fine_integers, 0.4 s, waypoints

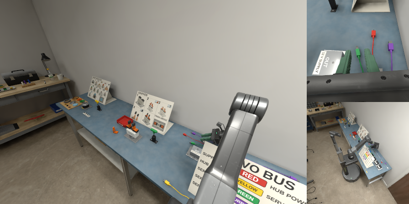R 616 105 98, -11 82 -56, 99 14 0, 28. Base. Camera -93 51 755, 71 50 -50, 58 -82 0
61615,10473,9841,-14961,-17221,-8012,2772,0,0,0

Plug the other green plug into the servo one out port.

60962,14573,5836,-14913,-19364,-6184,2772,-3,5,-1
